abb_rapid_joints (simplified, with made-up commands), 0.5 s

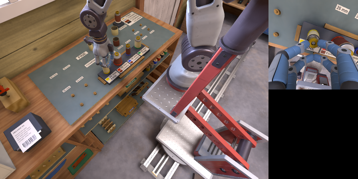R joints -31 17 129 0 34 102, 631 208 935, -1 0 -100, 32 -95 0, 16, tips 18 -15 146, 18 17 146, -18 5 143, -18 -5 142. Torso joints 402. Base. Camera 237 460 1444, 31 -38 -87, -77 -64 1
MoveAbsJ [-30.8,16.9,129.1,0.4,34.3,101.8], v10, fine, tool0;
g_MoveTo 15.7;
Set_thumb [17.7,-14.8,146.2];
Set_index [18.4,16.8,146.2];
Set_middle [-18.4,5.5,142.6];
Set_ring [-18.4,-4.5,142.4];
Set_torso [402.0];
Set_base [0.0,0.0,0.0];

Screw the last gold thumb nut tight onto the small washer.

MoveAbsJ [-31.2,17.0,128.9,0.1,34.5,111.8], v10, fine, tool0;
g_MoveTo 0.9;
Set_thumb [18.3,9.5,134.1];
Set_index [17.4,-16.0,129.3];
Set_middle [-18.4,-15.5,130.6];
Set_ring [-18.4,17.0,129.9];
Set_base [0.0,-0.1,0.0];
